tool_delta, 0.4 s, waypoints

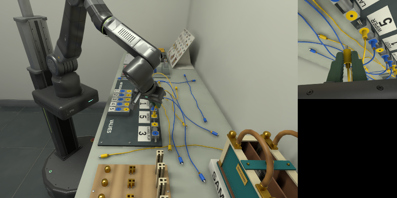R 48 413 623, 34 83 44, -85 7 51, 12. Camera 570, 2 53 85, 100 -4 0

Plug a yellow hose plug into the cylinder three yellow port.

R559516549503478518488
